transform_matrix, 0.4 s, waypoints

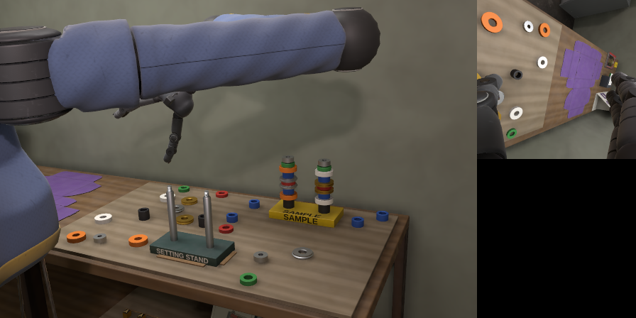R 661 -44 291, -20 66 -72, -8 72 69, 152, tips 0 -92 177, 15 90 178, -15 90 178. Base. Camera -484 -818 612, 88 38 -29, 38 -92 -5
matrix: -0.977 -0.080 -0.195 0.661 -0.192 0.723 0.664 -0.044 0.088 0.686 -0.722 0.291; gripper: 0.152; thumb: 0.000 -0.092 0.177; index: 0.015 0.090 0.178; middle: -0.015 0.090 0.178
base: 0.000 0.000 0.000

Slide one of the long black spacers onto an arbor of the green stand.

matrix: -0.983 -0.080 -0.165 0.670 -0.132 0.932 0.337 0.004 0.126 0.353 -0.927 0.302
